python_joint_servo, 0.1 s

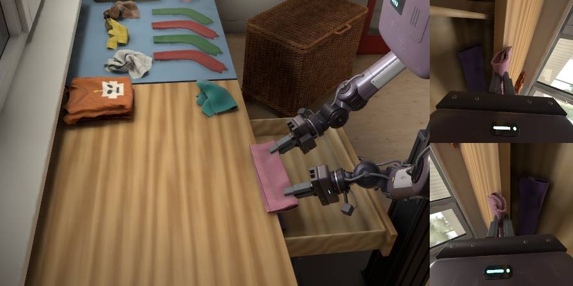R joints -41 -1 5 84 -18 19 -96, 304 -184 783, 87 21 -44, -45 -1 -89, 9. L joints 10 10 -113 60 73 -28 -35, 302 -12 783, 87 -21 -44, 45 0 89, 7. Torso joints 888. Base. Camera 645 842 1717, -12 -75 -65, -99 13 3
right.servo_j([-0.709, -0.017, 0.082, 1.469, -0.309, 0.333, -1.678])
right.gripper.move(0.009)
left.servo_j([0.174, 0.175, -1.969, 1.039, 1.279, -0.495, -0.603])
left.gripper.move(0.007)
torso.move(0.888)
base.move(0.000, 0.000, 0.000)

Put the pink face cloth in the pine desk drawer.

right.servo_j([-0.752, -0.004, 0.092, 1.488, -0.317, 0.345, -1.665])
right.gripper.move(0.004)
left.servo_j([0.149, 0.159, -1.982, 1.040, 1.304, -0.505, -0.625])
left.gripper.move(0.004)
